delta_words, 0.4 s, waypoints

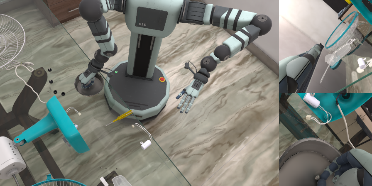R -151 1114 677, 1 100 -1, -82 0 -58, 0, tips 14 31 91, 16 43 92, 5 37 54, -8 36 48. L 306 962 529, -19 92 -34, 46 39 80, 24, tips 47 -87 62, 23 -122 80, 4 -126 90, -15 -121 82. Camera 1133, 9 86 51, 99 -11 0

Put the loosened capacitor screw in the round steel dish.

R down 2 tipaway 0t500504498i501496497r500500500 L right 0 open 1t500500501i500500500m500497496r500500500
